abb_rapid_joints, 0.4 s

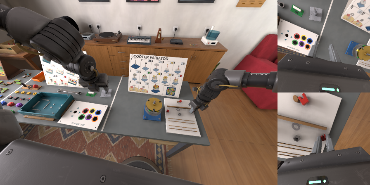R joints 102 33 -127 100 -59 5 -57, 525 -288 29, 0 0 -100, 53 -85 0, 15. L joints 135 36 -121 144 -69 1 23, 425 271 233, 33 8 -94, 21 -98 0, 36. Torso joints 694. Base. Camera 127 15 591, 65 13 -75, 19 -98 0
T_ROB_R: MoveAbsJ [101.9,33.0,-126.9,99.8,-58.7,4.9,-57.0], vmax, fine, tool0;
T_ROB_R: g_MoveTo 15.4;
T_ROB_L: MoveAbsJ [135.4,36.2,-121.4,143.9,-68.7,1.2,23.1], vmax, fine, tool0;
T_ROB_L: g_MoveTo 35.8;
Set_torso [694.3];
Set_base [0.0,0.0,0.0];

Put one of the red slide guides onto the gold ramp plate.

T_ROB_R: MoveAbsJ [104.0,31.9,-124.3,102.0,-61.7,6.2,-47.8], vmax, fine, tool0;
T_ROB_R: g_MoveTo 0.0;
T_ROB_L: MoveAbsJ [135.4,36.3,-121.4,143.9,-68.7,1.2,23.0], vmax, fine, tool0;
